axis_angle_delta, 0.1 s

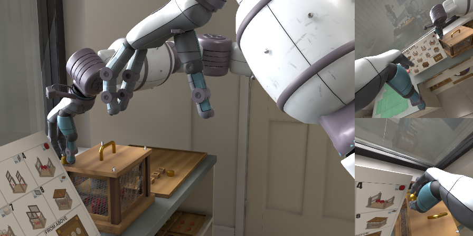R 837 225 193, -3 1 -100, 85 -53 -3, 24, tips 20 36 154, 33 80 155, 9 80 155. L 459 546 410, 0 1 -100, -100 2 0, 119, tips 21 14 152, 30 -130 154, 6 -130 154. Base. Camera 230 1171 543, 30 -93 -23, -95 -31 0

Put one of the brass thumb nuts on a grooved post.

right position: 0.1 -0.1 0.0; rotation: 0.03 0.00 1.00 19.5; gripper: 2.8; thumb: 0.0 -0.2 0.0; index: 0.0 0.1 0.0; middle: 0.0 0.2 0.0
left position: 0.0 0.0 0.0; rotation: 0.85 0.50 0.15 0.1
base: 0.0 0.0 0.0
